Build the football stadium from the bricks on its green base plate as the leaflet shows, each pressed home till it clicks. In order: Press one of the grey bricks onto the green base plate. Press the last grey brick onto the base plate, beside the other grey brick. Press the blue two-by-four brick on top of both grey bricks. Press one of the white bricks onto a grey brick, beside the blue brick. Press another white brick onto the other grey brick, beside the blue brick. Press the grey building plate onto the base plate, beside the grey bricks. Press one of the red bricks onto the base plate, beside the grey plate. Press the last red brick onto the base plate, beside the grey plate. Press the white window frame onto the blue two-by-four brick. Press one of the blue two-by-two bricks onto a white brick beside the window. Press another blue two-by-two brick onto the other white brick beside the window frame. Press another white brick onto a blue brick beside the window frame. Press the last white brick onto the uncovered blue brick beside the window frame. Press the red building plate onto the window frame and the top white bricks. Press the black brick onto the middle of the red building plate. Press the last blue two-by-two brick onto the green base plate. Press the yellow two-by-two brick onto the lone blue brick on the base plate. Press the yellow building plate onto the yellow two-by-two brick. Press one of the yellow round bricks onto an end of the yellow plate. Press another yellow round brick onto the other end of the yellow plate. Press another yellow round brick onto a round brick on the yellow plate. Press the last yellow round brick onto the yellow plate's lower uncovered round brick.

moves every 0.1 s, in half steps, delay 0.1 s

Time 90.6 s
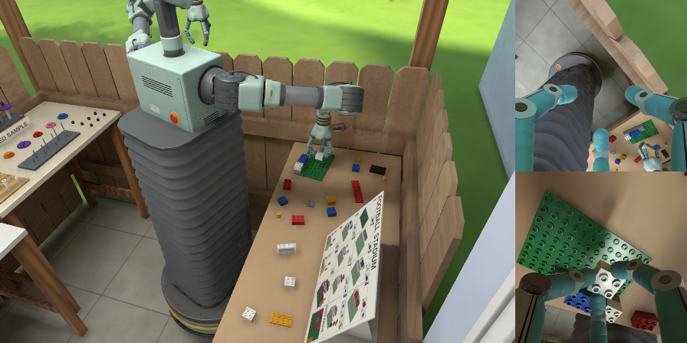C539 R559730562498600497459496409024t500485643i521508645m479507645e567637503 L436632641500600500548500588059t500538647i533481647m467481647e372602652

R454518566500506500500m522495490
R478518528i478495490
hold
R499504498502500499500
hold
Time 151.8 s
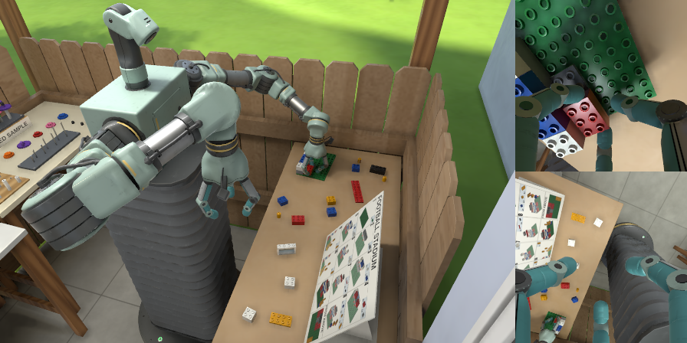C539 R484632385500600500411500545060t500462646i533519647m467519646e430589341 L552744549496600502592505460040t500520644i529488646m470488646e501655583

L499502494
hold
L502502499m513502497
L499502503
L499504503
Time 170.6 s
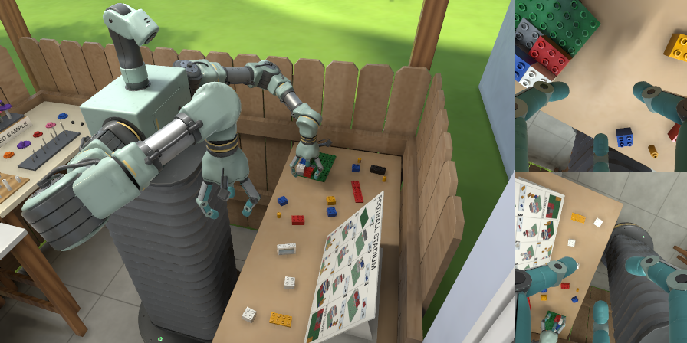C539 R484632385500600500411499545060t500462646i533519647m467519646e430589341 L542730526500600500573500432076t500546647i540477646m460477647e503650583

L476514409500544500500
L476514409500544500500
L476514412500544500500
L476514412500544500500
L476514412500544500500
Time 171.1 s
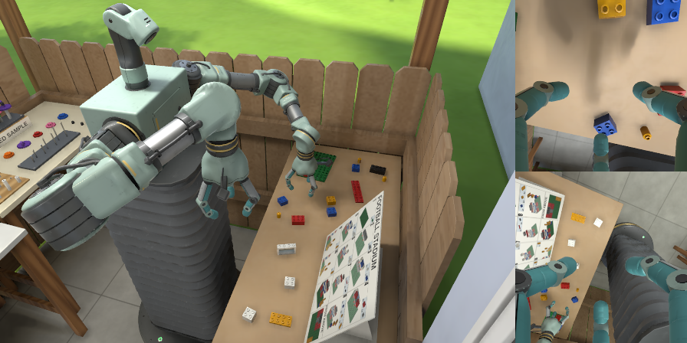C539 R484632385500600500411499545060t500462646i533519647m467519646e430589341 L537732506500600501546501411076t500546647i540477646m460477647e511654570

L476514409500544500500
L477514411500546500500
L477516411500546500500
L477514411497544499500
L476514414497542499500
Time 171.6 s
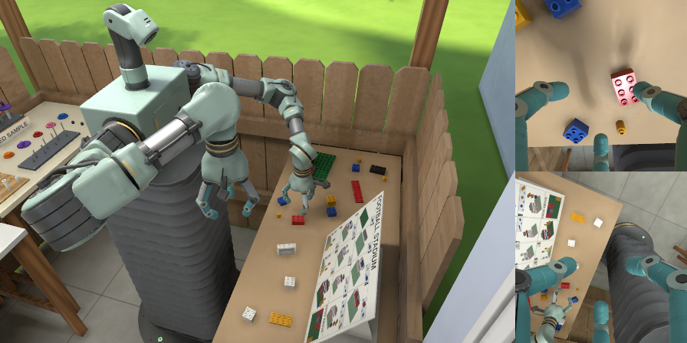C539 R484632384500600500411499545060t500462646i533519647m467519646e430589341 L533735486500600501513501401076t500546647i540477646m460477647e518656553

L482510431499528498500
L486508453500514500500
L493504477
hold
hold
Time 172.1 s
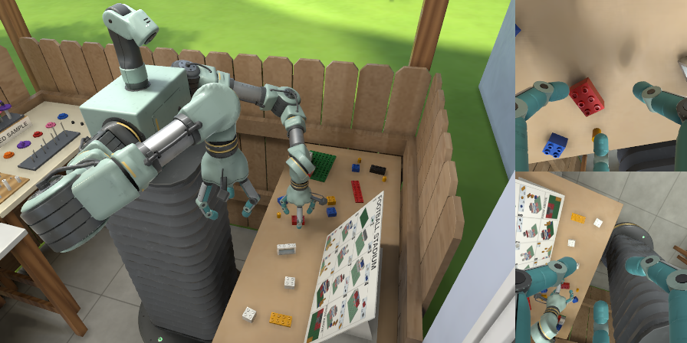C539 R484632384500600500411499545060t500462646i533519647m467519646e430589341 L530737474500600501498501400076t500546647i540477646m460477647e520658541

hold
hold
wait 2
L498524501500502500500t500499500i499501500m501501500
L499544503t500490498i487507498m513507498
L499554503t500497500i497502500m503502500
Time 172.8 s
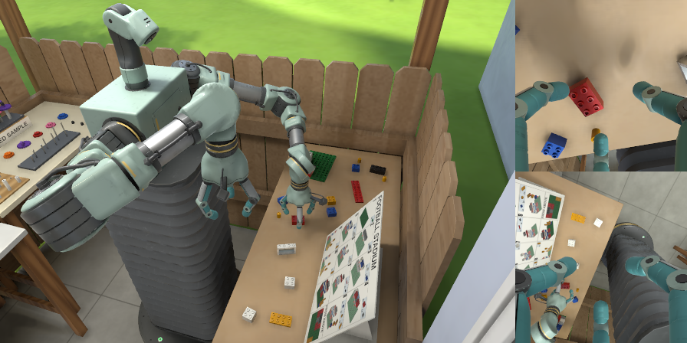C539 R484632384500600500411499545060t500462646i533519647m467519646e430589341 L530737474500600500498500400076t500546647i540477646m460477647e520658540

L501544502t500489498i487508498m513508497
L498530501t500502501i503498501m496498501
L498518501
Li507496501
Li503498500
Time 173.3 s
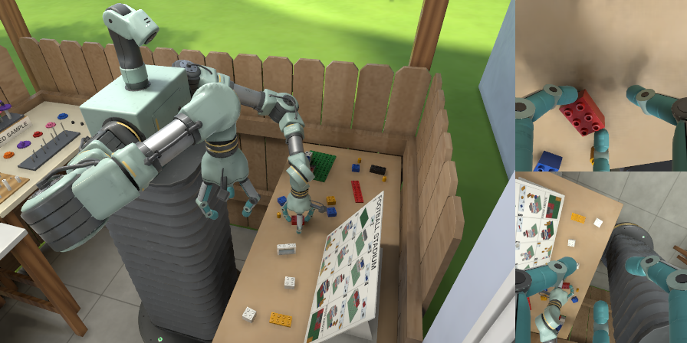C539 R484632384500600500411499545060t500462646i533519647m467519646e430589341 L530746474500600500497500400063t500540646i533481646m466481646e518663539

L499502503
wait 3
L498502501497500499500t500495500i497502501m504502500
L496500502497498499500t500488500i490506501m511506500
Lt500488500i490506500
L499500503t500488500i489507500m511506500
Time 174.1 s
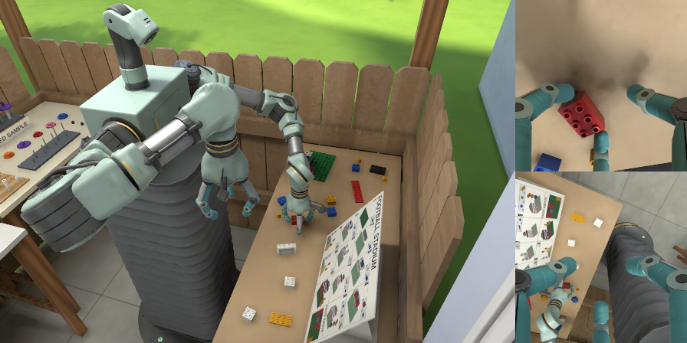C539 R484632384500600500411499545060t500462646i533519647m467519646e430589341 L530747474500600500497500400060t500537647i533480647m467481647e518664539

Lt500499499i497501499m503501499
Lt500499498i493503497m507503497
Lt500497497i489504495m511505495
Li488505496
hold
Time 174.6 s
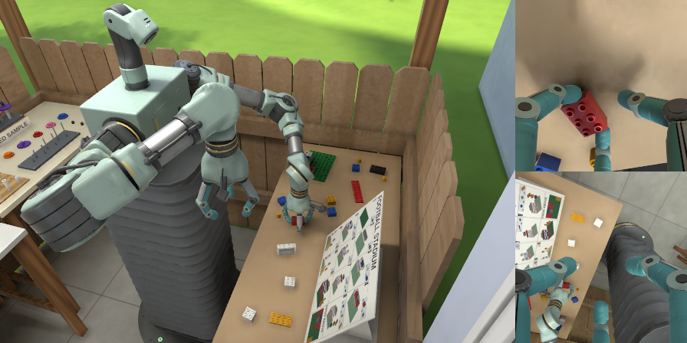C539 R484632384500600500411499545060t500462646i533519647m467519646e430589341 L530746474500600499498499400046t500528645i530486646m471486646e518664539

hold
L496498502i489502497
L498486501m511501497
L500470504
L503456516
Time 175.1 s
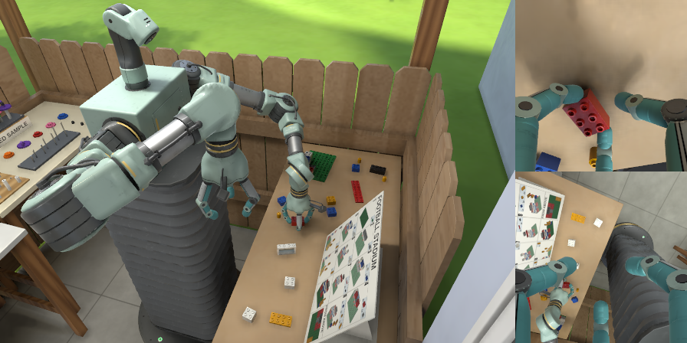C539 R484632384500600500411499545060t500462646i533519647m467519646e430589341 L530746474500600499498499400043t500525644i530487646m471488646e518663539

L508450536500494500500
L523454571500480500500
L536464607501462502500
L545476631501450502500
L547484639502446504500
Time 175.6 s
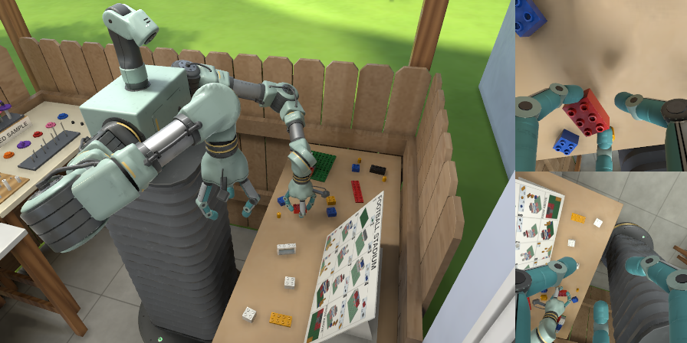C539 R484632384500600501411499545060t500462646i533519647m467519646e430589341 L533736484500600499508499400043t500525644i530487646m471488646e519657550

L545490640501446502500
L548492641503446501500
L547492639503446501500
L547492639503446501500
L546490638503446501500
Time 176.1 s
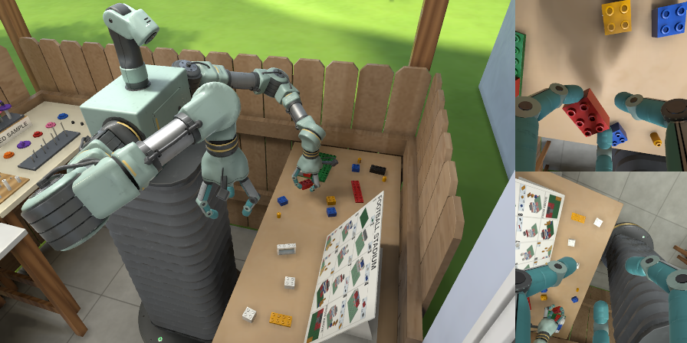C539 R484632385500600500411500545060t500462646i533519647m467519646e430589341 L544733514499600500547501412043t500525644i530487646m471488646e511652571

L547490639503446501500
L547490639503446501500
L547492639503446501500
L546496638503446501500
L545500631503450501500
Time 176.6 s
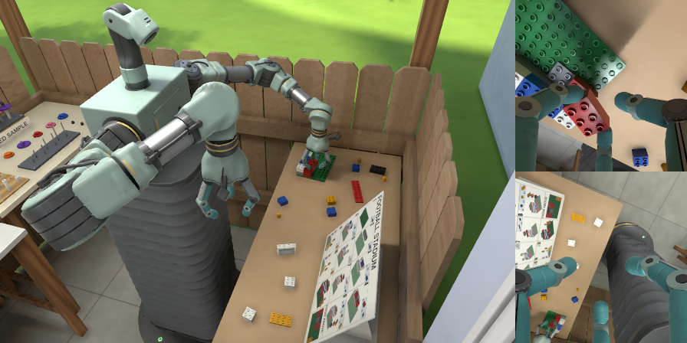C539 R484632385500600500411500545060t500462646i533519647m467519646e430589341 L554731544497600501578503438043t500525644i530487646m471488646e503648584

L533510602503464501500
L520516566502478499500
L507516528502492499500
hold
hold
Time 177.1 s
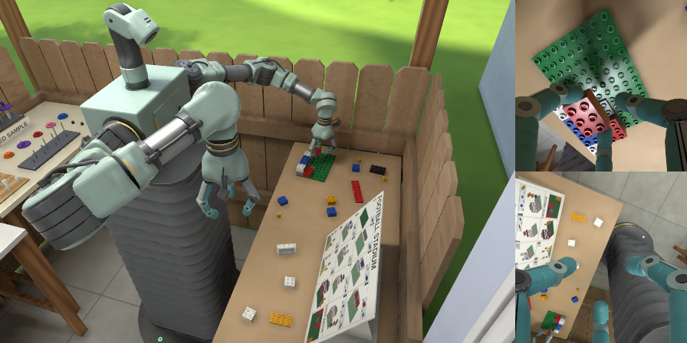C539 R484632385500600500411500545060t500462646i533519647m467519646e430589341 L561733565496600501591504459043t500525644i530487646m471488646e501648586

hold
hold
hold
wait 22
L496508500503500501500
L493516499504498505500
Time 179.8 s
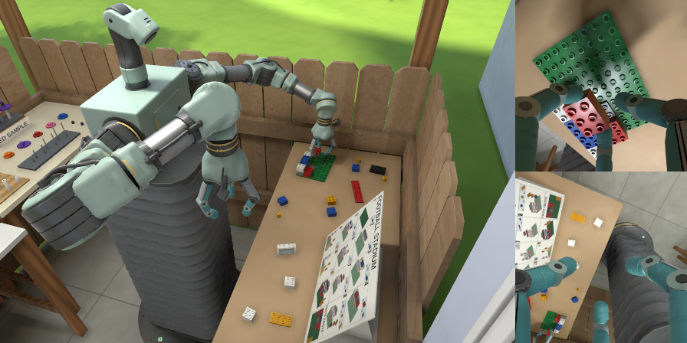C539 R484632385500600500411499545060t500462646i533519647m467519646e430589341 L561733565496600502591504459043t500525644i530487646m471488646e501648586

L493530499
L496538500
L497544499
L497544499
L496536500
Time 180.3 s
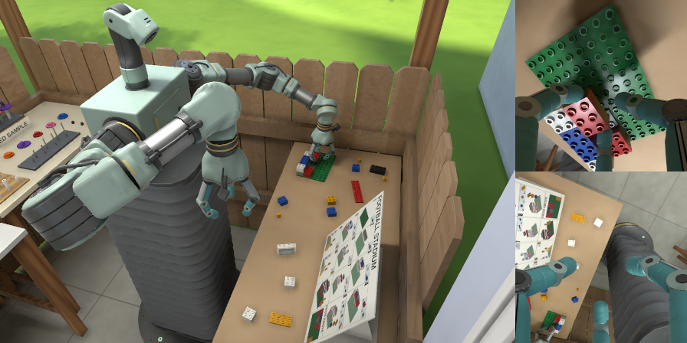C539 R484632385500600500411499545060t500462646i533519647m467519646e430589341 L561740565494600504591507460043t500525644i530487646m471488646e503651583

L495526498
L497514499
L497508499
L496504500
L494502501
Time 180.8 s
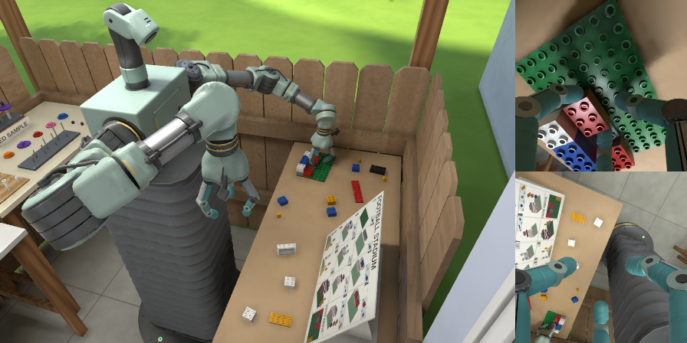C539 R484632385500600500411500545060t500462646i533519647m467519646e430589341 L560744565494600503591507460043t500525644i530487646m471488646e503654581

hold
L493502499
L494502496
L496502495
L500502496
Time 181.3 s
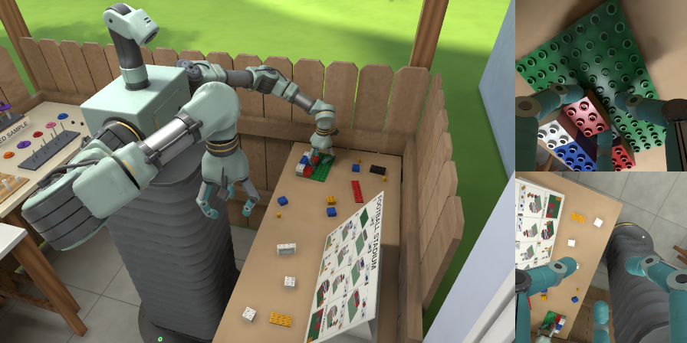C539 R484632385500600500411500545060t500462646i533519647m467519646e430589341 L560744565494600503591507460043t500525644i530487646m471489645e503654581

L503502496
L502502499
L501502502
hold
L496502502
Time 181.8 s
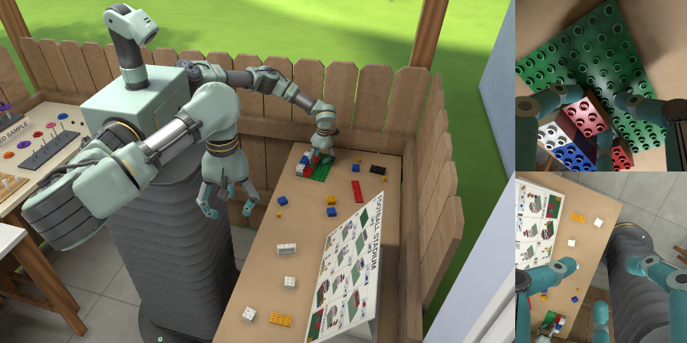C539 R484632385500600500411499545060t500462646i533519647m467519646e430589341 L560745565494600503591507460043t500525644i530487646m471489645e503655581

L496504500
hold
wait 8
L494504501502502499500
L493502499502504499500
hold
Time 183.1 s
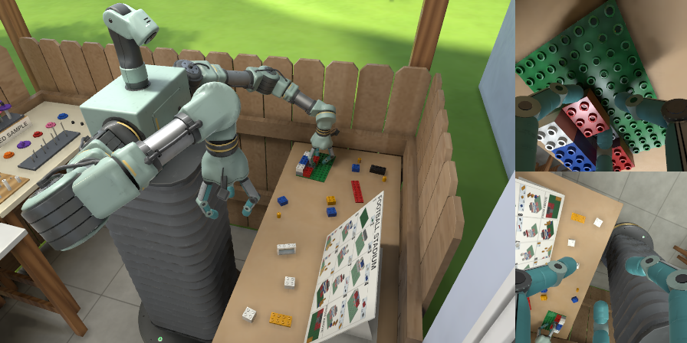C539 R484632385500600500411499545060t500462646i533519647m467519646e430589341 L560745565494600504591507460043t500525644i530488646m471489645e503655581

L494504501
L495504503
L493504503
L492504502
L491504500
L492504497
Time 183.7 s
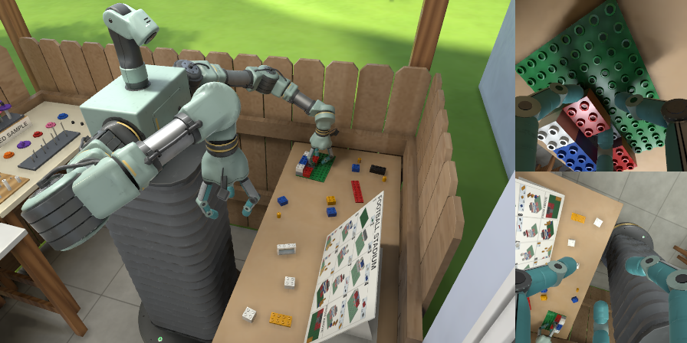C539 R484632385500600500411499545060t500462646i533519647m467519646e430589341 L559745565495600504591507459043t500525644i530488646m472490645e502654582

L496504495
L498506496
L501506497
L500506500
L501506502
